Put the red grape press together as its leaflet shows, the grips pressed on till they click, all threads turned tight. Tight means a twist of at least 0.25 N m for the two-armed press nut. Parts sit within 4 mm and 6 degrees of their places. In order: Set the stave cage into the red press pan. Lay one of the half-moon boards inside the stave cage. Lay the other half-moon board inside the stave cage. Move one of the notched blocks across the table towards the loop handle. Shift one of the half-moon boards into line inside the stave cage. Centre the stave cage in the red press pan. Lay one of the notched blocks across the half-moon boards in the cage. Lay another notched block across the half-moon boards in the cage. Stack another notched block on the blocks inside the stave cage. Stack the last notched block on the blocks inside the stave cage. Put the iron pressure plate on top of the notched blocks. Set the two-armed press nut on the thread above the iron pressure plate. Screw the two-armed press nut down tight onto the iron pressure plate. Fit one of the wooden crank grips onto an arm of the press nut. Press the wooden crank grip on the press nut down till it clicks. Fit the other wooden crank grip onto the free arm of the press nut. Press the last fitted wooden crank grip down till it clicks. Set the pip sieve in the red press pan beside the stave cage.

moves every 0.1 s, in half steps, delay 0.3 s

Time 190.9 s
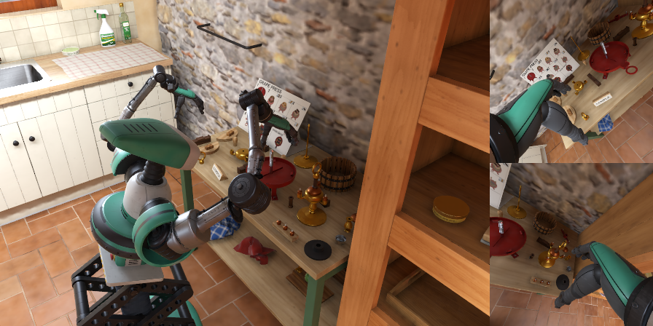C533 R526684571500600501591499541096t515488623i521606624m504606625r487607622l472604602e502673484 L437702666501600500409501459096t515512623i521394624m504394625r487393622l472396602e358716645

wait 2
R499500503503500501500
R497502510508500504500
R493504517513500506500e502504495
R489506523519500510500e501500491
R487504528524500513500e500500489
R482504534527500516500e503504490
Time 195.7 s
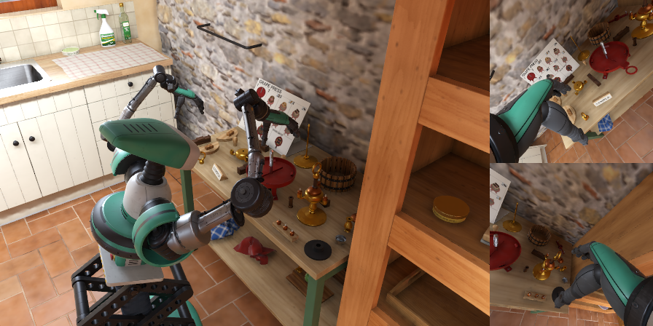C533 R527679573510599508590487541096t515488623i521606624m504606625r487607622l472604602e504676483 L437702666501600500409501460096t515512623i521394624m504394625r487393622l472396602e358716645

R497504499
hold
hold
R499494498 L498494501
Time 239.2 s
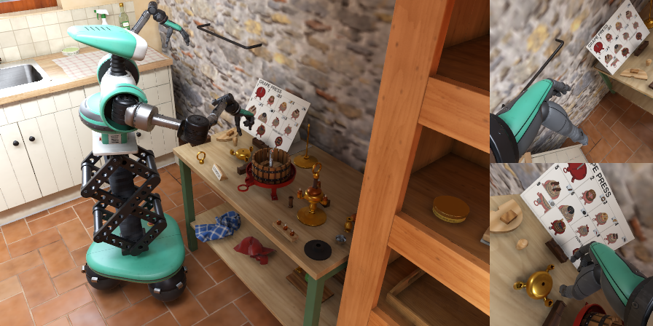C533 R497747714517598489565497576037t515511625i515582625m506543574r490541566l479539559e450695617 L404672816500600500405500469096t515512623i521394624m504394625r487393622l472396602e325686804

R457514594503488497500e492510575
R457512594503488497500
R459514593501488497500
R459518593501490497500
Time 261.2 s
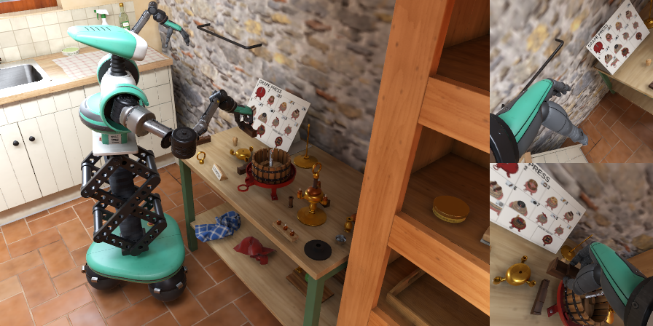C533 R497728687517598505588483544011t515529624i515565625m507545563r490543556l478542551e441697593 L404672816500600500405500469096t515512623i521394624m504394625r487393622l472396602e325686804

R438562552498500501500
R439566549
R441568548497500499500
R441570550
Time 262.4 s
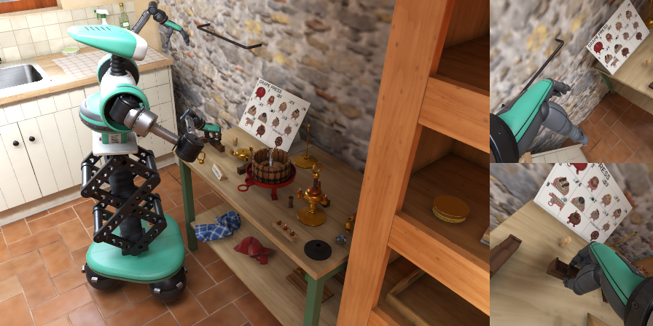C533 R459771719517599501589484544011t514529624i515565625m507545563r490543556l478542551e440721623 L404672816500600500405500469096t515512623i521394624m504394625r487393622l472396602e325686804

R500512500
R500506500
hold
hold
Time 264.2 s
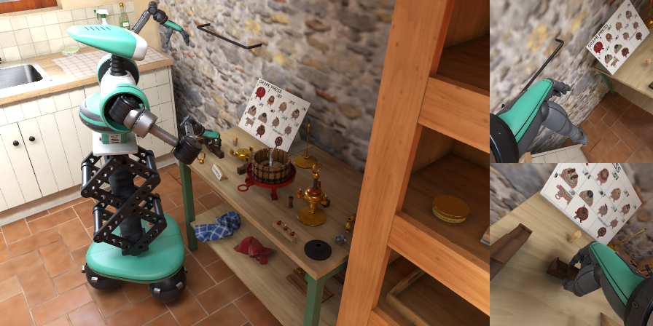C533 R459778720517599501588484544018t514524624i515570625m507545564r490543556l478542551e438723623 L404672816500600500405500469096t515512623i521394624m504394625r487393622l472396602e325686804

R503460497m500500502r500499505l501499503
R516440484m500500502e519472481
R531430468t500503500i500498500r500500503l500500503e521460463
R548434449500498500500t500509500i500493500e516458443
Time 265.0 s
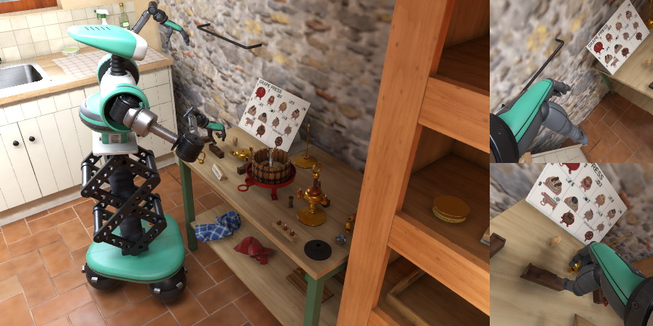C533 R466762712517599501588484545013t515527624i515567625m507543574r490540566l479538559e442716616 L404672816500600500405500469096t515512623i521394624m504394625r487393622l472396602e325686804

R567454432499496503500t500502500i500497500m499500501r500500499l500501500e488458436
R566454430498496501500t500505499i500495499m499500500e486460441
R566454430498496501500t499498501i499502501m500500501r500500501e486458448
R567456432499496503500t500501500i500499500
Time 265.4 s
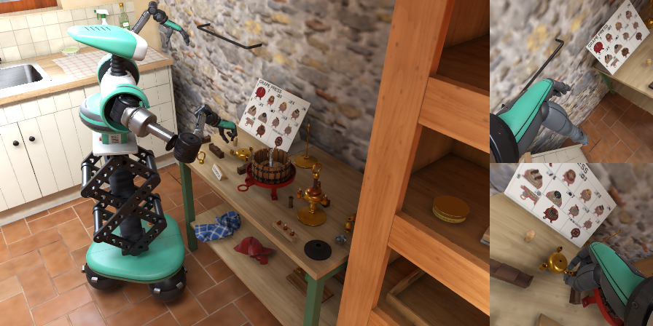C533 R481752697515599501587486548000t516537624i516558624m507543573r490540565l478539559e442706600 L404672816500600500405500469096t515512623i521394624m504394625r487393622l472396602e325686804

R567454432501496502500t501508497i502492497m500500498r500500498l501500498
R565456431501496502500t500501500i500499500m499500500r500500501l501500500
R566454430499496503500t501507498i501495498m500500499r500500499l500500499
R566454430498496501500t500506498i500495498m500500497r500500497l500500497
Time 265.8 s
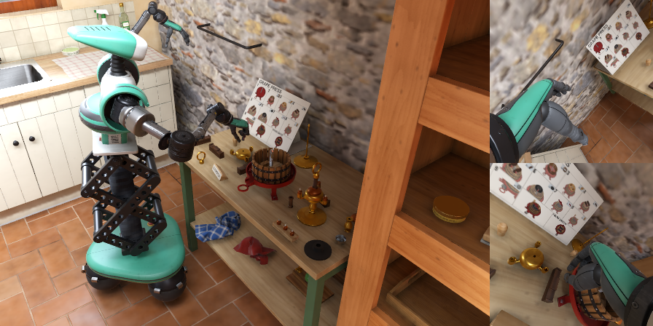C533 R495742682514599501585488551000t515538624i516557625m506543574r490540566l478540559e439698589 L404672816500600500405500469096t515512623i521394624m504394625r487393622l472396602e325686804

R567454432498496501500t500499500i500502500m500500501r500500501l500500501
R567458432499496503500t500499500i500501500m500500499r500501500l501500500
R568460429499496503500m500500498r500501499l500500499
R570468427498496501500t501507498i501493498
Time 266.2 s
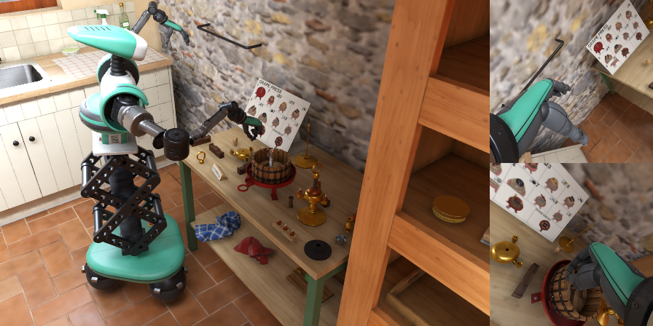C533 R509732667513599500584489554000t516542623i517553624m506544572r490540563l479540557e436692583 L404672816500600500405500469096t515512623i521394624m504394625r487393622l472396602e325686804

R568484429498496501500t501514495i502487495m500500497r500500497l500500498e506490506
R559520439500496500500t501515494i502486494m500500497r500500497l501501498e507498508
R546552450500496500500t501507498i501494498m500500497l501501498
R526568472t500494502i499505502m500500505r500500502l500499503
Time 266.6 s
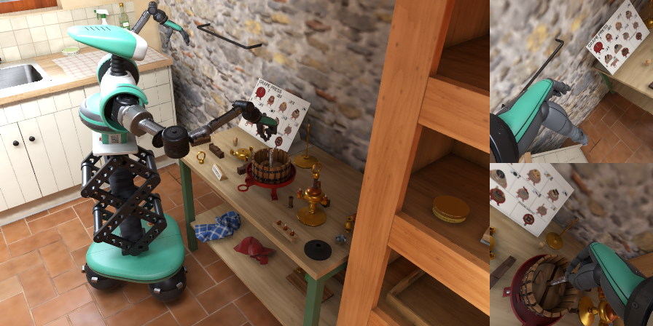C533 R524724651511599500582491556000t516542623i517553624m506544570r490541563l479540556e435689582 L404672816500600500405500469096t515512623i521394624m504394625r487393622l472396602e325686804

R507566491t500493501l500498503
R497562499
R497556499i500502501r500500502l500500502
R500550500t500499500r500500502
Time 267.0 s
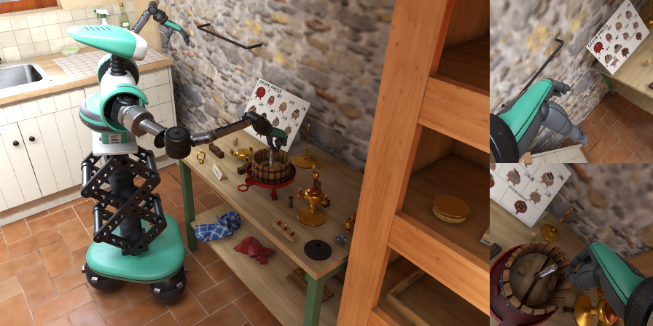C533 R532737643510599500581491558000t515539624i516556625m506543572r490541563l479539557e436692584 L405672816500600500405500469096t515512623i521394624m504394625r487393622l472396602e325686803

R500544500t500500501
R498534501r500500502
R498522501
R500512500t500501500
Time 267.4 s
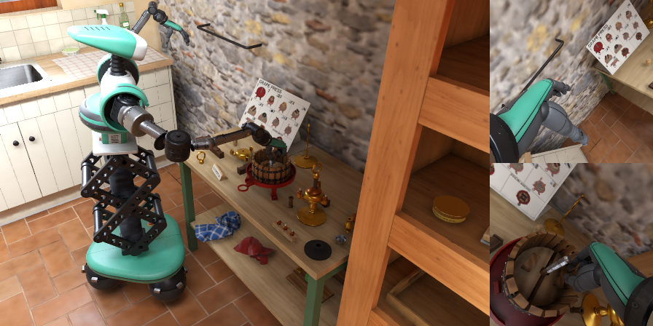C533 R532747643511599500581491558000t515536624i516558626m506544574r490540565l479539559e436695584 L404672816500600500405500469096t515512623i521394624m504394625r487393622l472396602e325686803

Ri500499500
hold
hold
hold
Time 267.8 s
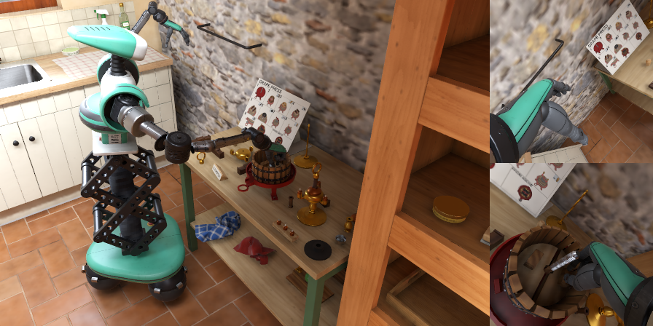C533 R532751643511599500581491558000t515536625i516558626m506544574r490540566l479539559e436697585 L404672816500600500405500469096t515512623i521394624m504394625r487393622l472396602e325686803

R498510505498500501500
R498522511
R499526509
R499522503
R500514500
hold
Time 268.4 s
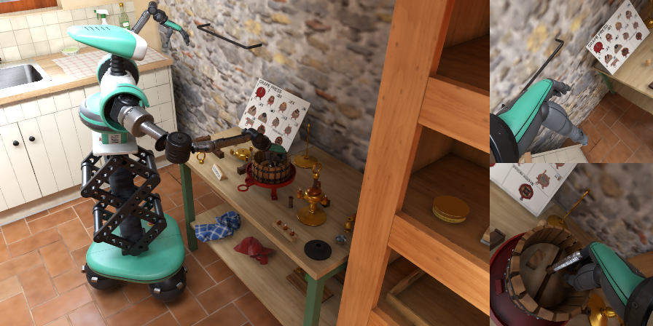C533 R532754644511599499581492558000t515536624i516557626m506544574r490540566l479539559e437698586 L404672816500600500405500469096t515512623i521394624m504394625r487393622l472396602e325686804

R501502497
hold
R503500497
R502500495
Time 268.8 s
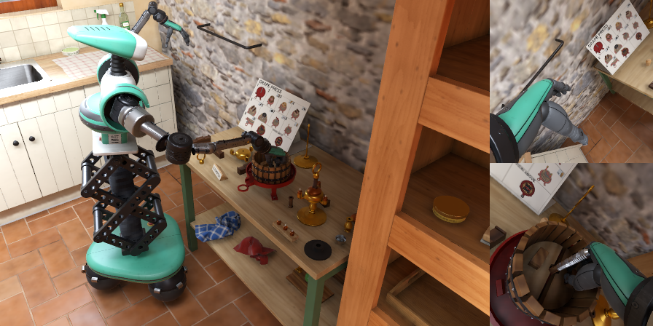C533 R532757644510599499581492558000t515536624i516557626m506544574r490540566l479539559e437699587 L404672816500600500405500469096t515512623i521394624m504394625r487393622l472396602e325686803

R502500495500502500500
R501500497
R500500500500500500500t499500500
hold
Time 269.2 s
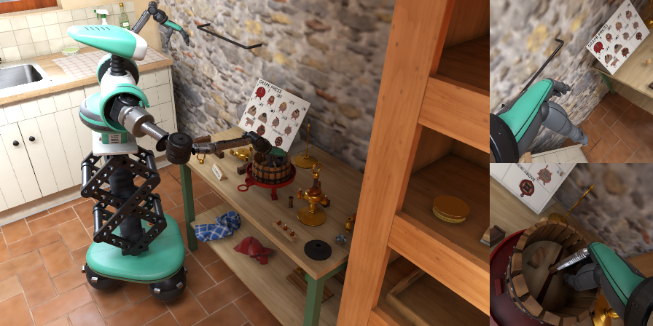C533 R533757644510599499581492558000t516537624i516557626m506544574r490540566l479539559e437699587 L404672816500600500405500469096t515512623i521394624m504394625r487393622l472396602e325686804

Rt499500500
Rt499500500
R500498500
R500494500t499500500
R501492497
R505492490494500496500
R511496483491500493500
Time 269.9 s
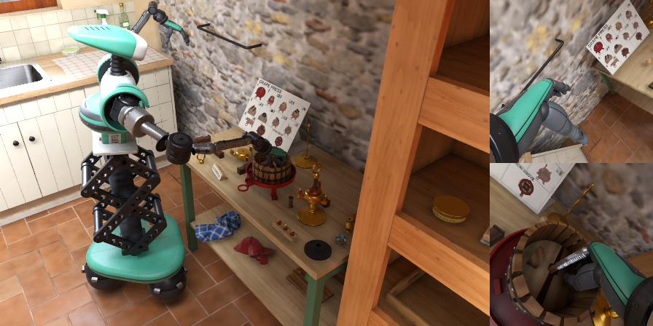C533 R533757644510599499581492558000t515537624i516557626m506544574r490540566l479539559e437699587 L404672816500600500405500469096t515512623i521394624m504394625r487393622l472396602e325686803

R508502487492500494500i500500499
R506510487
Ri499501500
R504512488t497500500
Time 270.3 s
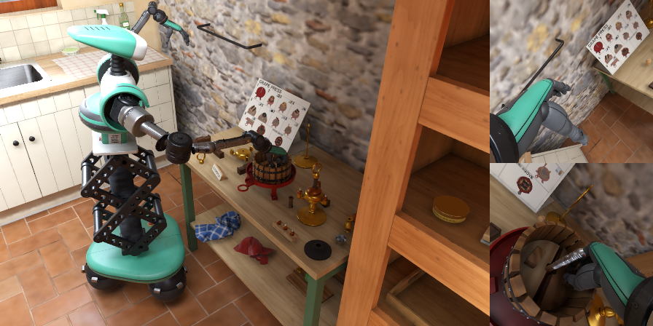C533 R534755643513599496581491558000t517537625i517556626m506544574r490540566l479539559e437698587 L404672816501600500405500469096t515512623i521394624m504394625r487393622l472396602e325686804

R502510489
R501508491t496499500
R499506492i498503501
R500506494t495498500
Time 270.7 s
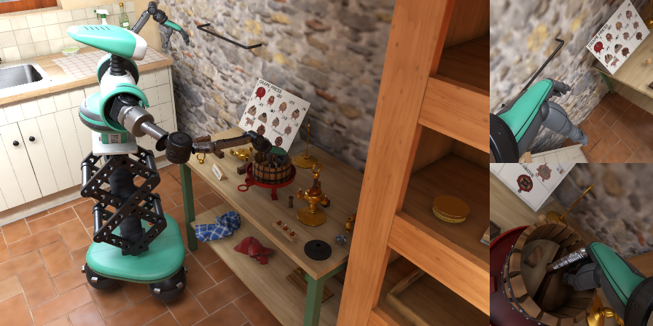C533 R534756643514599495581491559000t517537624i517555625m506544574r490540566l479539559e437699587 L404672816501600500405500469096t515512623i521394624m504394625r487393622l472396602e325686804

R500506494
hold
Ri499502500
hold
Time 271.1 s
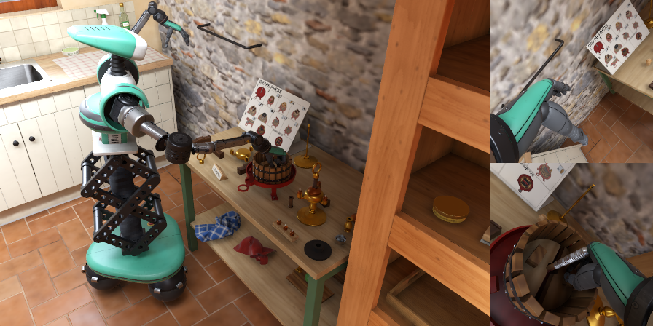C533 R533756643514599495581492558000t516538624i516556626m506544574r490540566l479539559e437699586 L404672816500600500405500469096t515512623i521394624m504394625r487393622l472396602e325686804

Rt496496501
hold
R502504493500500500500t495496501
R499504498506500504500e502494499
R499500503509502507500t495496500
R499492503
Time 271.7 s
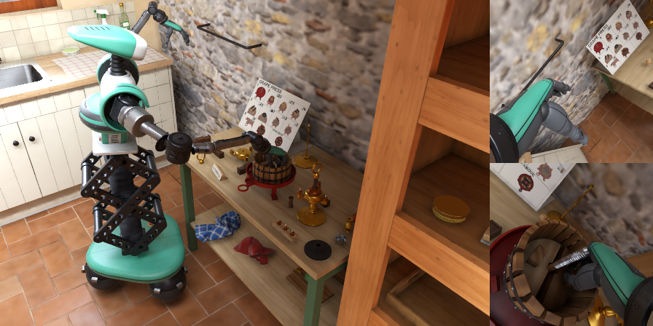C533 R533757643514599495581492558000t516538624i516557625m506544574r490540566l479539559e437699586 L404672816500600500405500469096t515512623i521394624m504394625r487393622l472396602e325686803

R499482503503500501500i500499500
R500464500
R500446500t501502500
R500434500500504500500t503503500i500499500
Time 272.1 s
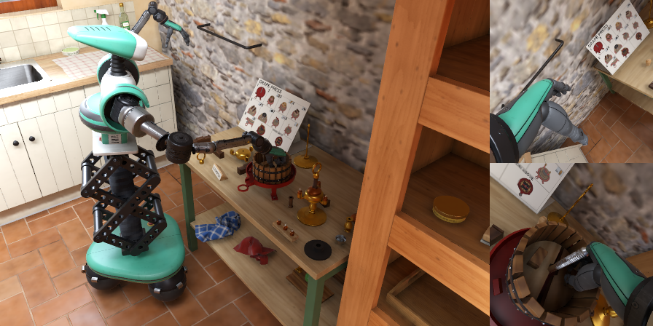C533 R533756643511599499582492557001t513535624i516558626m506544574r490540566l479539559e437698586 L405672816500600500405500469096t515512623i521394624m504394625r487393622l472396602e325686804

R502432499501512502500t504499500i500503500
R505448496501532504500t502492500i499509500
R506468494501552504500t501491500i499510500
R509480488499562504500i499507500
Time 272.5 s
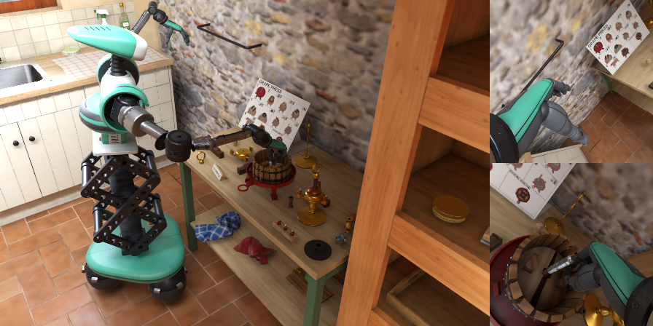C533 R533746643511599499582491556000t513536624i516557626m506544574r490540566l479539559e437695585 L404672816500600500405500469096t515512623i521394624m504394625r487393622l472396602e325686804

R512484485501564504500
R511488483501562504500e519492525
R513492483501562504500e521492531
R514492480503562503500
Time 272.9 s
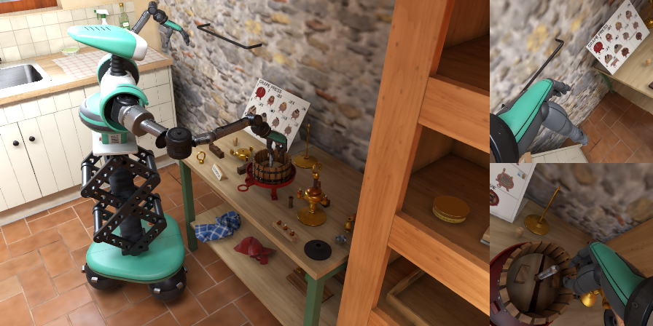C533 R534737641507600497598494521013t515527624i515566626m506544574r490540566l479539559e439692587 L404672816500600500405500469096t515512623i521394624m504394625r487393622l472396602e325686804

R512496481503562501500
R512498481503562501500
R512498481503562501500
R512502481503562501500
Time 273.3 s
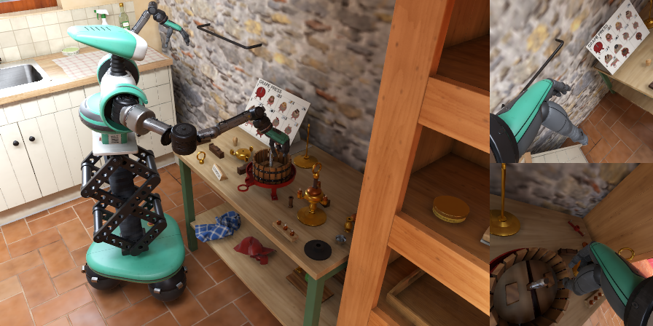C533 R536736638503600498598497480013t515527624i515566626m506544574r490540566l479539559e442691592 L404672816500600500405500469096t515512623i521394624m504394625r487393622l472396602e325686804

R513508483503560501500
R509520488503550501500
R504528492502536499500
R501522496500520500500
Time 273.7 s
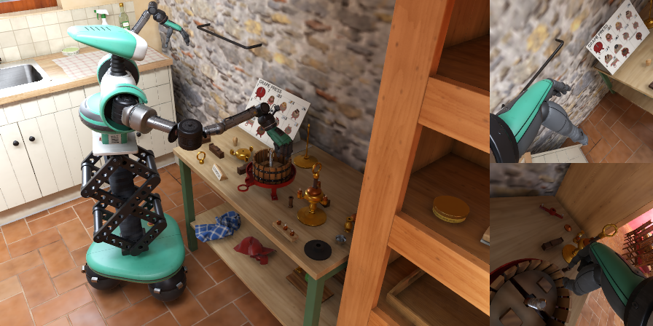C533 R539736633501600500575499434013t515527624i515566626m506544574r490540566l479539559e448692605 L404672816500600500405500469096t515512623i521394624m504394625r487393622l472396602e325686804

hold
hold
hold
hold
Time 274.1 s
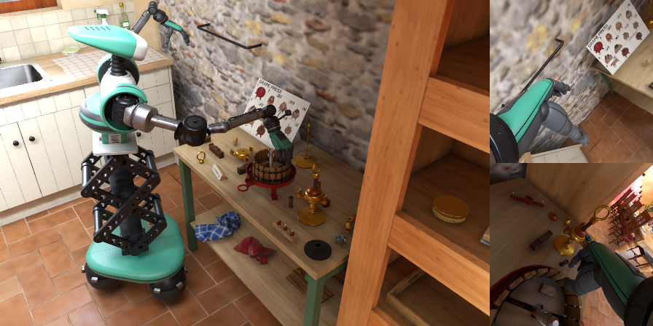C533 R540740632500600501558501419013t515527624i515566626m506544574r490540566l479539559e449693610 L404672816500600500405500469096t515512623i521394624m504394625r487393622l472396602e325686804

R501510502e499496498
R501520502499498498500
R500528500
R500532500
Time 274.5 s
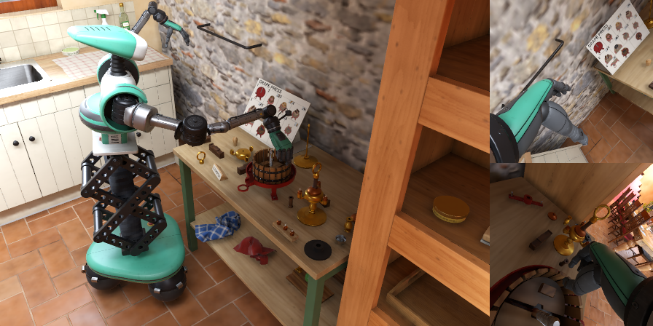C533 R540741632500600501558501419013t515527624i515566626m506544574r490540566l479539559e449693611 L404672816500600500405500469096t515512623i521394624m504394625r487393622l472396602e325686804

R498530501
R498520501
R500510500
hold
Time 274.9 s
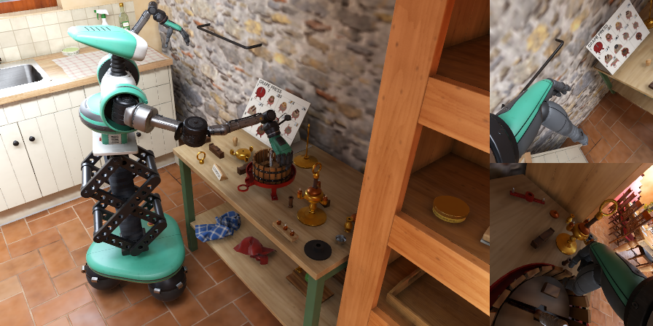C533 R540747632501600501559500419013t515527624i515566626m506544574r490540566l479539559e449695611 L404672816500600500405500469096t515512623i521394624m504394625r487393622l472396602e325686804

hold
Rt500504500i500496500
Rt500506500i500494500
hold
Rt500505500i501494500
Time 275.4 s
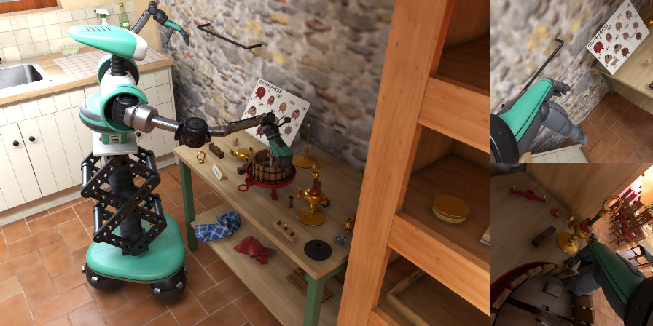C533 R540749632501600501559500419013t515527624i515566626m506544574r490540566l479539559e449696611 L404672816500600500405500469096t515512623i521394624m504394625r487393622l472396602e325686804

Rt500504500i501494500
Rt500504500i501494500
Rt500504500i500498499
Rt500505500i500499499
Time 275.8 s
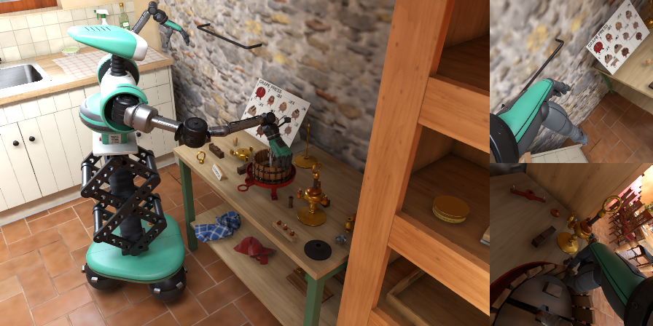C533 R540749632501600501559500419003t515534624i516559626m506544574r490540566l479539559e449696611 L404672816500600500405500469096t515512623i521394624m504394625r487393622l472396602e325686804

Rt500503499i501493498
Rt501509496i502486496m500500498r500500498l500500499
Rt502514494i504480493m500500497r500500497l501500497
Rt502517493i503481492m500500497
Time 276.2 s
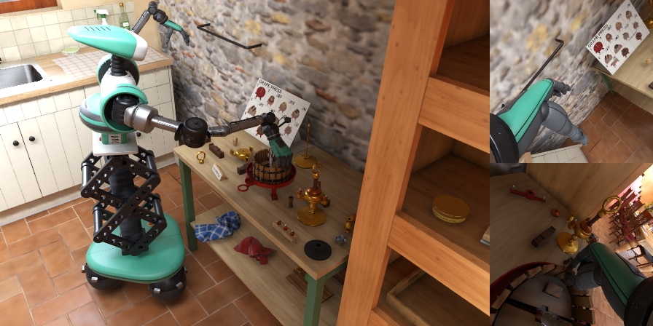C533 R540749632501600501559500419000t515537625i516558626m506544574r490540566l479539559e449696611 L404672816500600500405500469096t515512623i521394624m504394625r487393622l472396602e325686804

Ri502482493m500500497r500500497l501501497
R499498503m500500497r500500497l501501497
R497498503t502517494i503483493m500500497
R497498503m500500497r499500497l500500498
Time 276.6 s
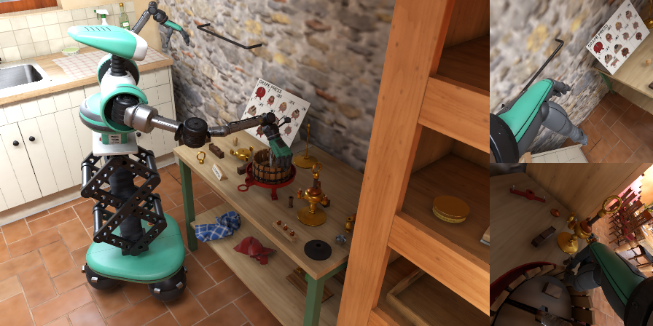C533 R540749632501600501559500419000t515537624i516555625m506544571r491540563l479539557e449696611 L404672816500600500405500469096t515512623i521394624m504394625r487393622l472396602e325686804

R497498503
R498498505m500500497r500500497l500500498
hold
R499498503m500500497r500501498l500501498
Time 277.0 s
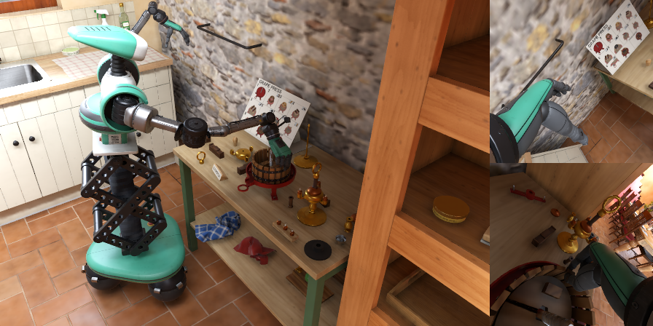C533 R540749633501600501559500419000t515537624i516555626m506544567r490540560l479540553e449696611 L404672816500600500405500469096t515512623i521394624m504394625r487393622l472396602e325686804

hold
hold
Rm500501499r500501499l500501500
hold
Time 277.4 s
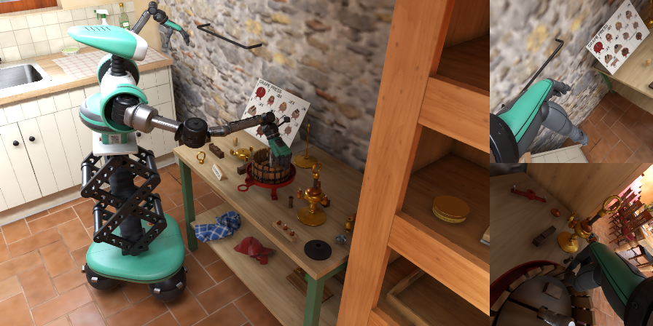C533 R540749633501600501559500419000t515536624i516555626m506544564r490541557l479540551e449696611 L404672816500600500405500469096t515512623i521394624m504394625r487393622l472396602e325686804

hold
R499498498r499501499
R501498497
R502498495
hold
R501498497
Rt502513495i502488495
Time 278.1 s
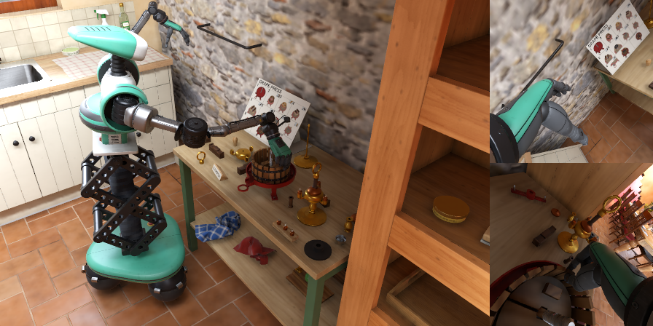C533 R540749633501600501559500419000t515536624i516555626m506545563r490542556l478542551e449696611 L404672816500600500405500469096t515512623i521394624m504394625r487393622l472396602e325686804

Rt501505499i501496499
Rt500499500i500501500
Rt500499500i500501500
R500500500t500498500i500501500
Rt500498500i499502500
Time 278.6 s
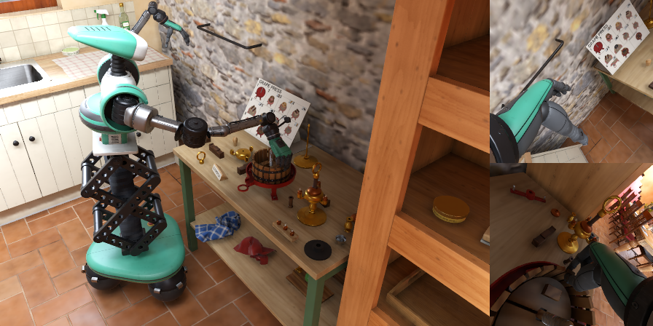C533 R540749632501600501559500419001t515535624i516556626m506545563r490542556l478542551e449696611 L404672816500600500405500469096t515512623i521394624m504394625r487393622l472396602e325686804

Rt500495500i499507500m500500502r500499501l500499501
Rt500492500i499510499m500501504r501497503l500500503
Rt500494500m500499506r500498506l500499503
Rm500499504l501497504
Rt501500500m500497505r500500503l501498505
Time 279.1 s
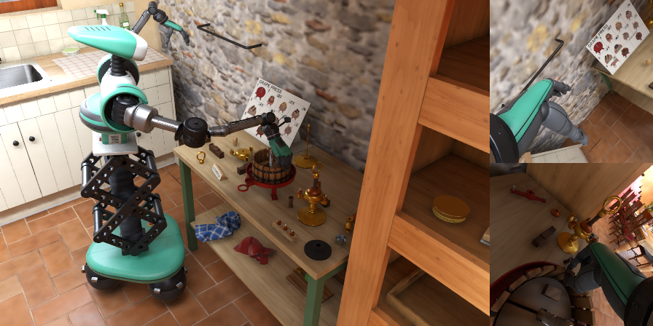C533 R540749632501600501559500419007t514531624i515560626m506545564r490542557l478541552e449696611 L404672816500600500405500469096t515512623i521394624m504394625r487393622l472396602e325686804

Rm500499504r500500502l500500503
R500496500m500499504r500500502l500501503
R500480500r500500502l500500502
R498458501m500501502r500500502
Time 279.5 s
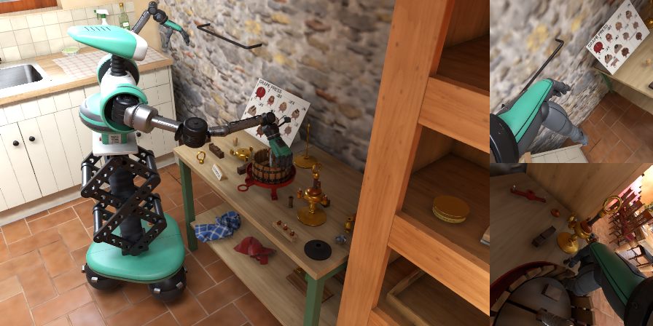C533 R540749632501600501559500419013t515527624i515567625m507543571r490540563l478539558e449696612 L404672816500600500405500469096t515512623i521394624m504394625r487393622l472396602e325686804

R491428505502492499500r500500502
R478408516503482501500t500496500i500503500
R451418534503464501500t500491500i500508500
R426442554505450502500e472486425
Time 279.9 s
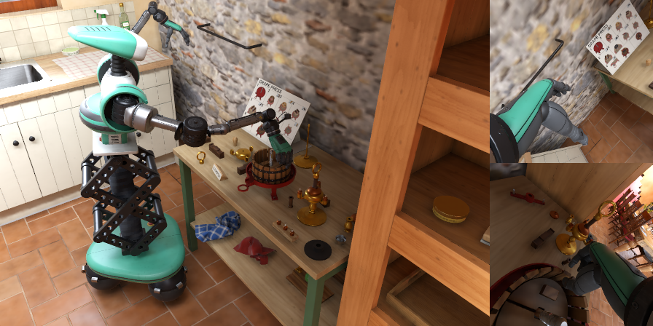C533 R540743633501600501559500420013t515527624i515567625m507543574r490540565l478539559e449694611 L405672816500600500405500469096t515512623i521394624m504394625r487393622l472396602e325686804

R409476562505440502500e467492425
R405500567506436504500
R403518568505434507500
R406522569505434507500
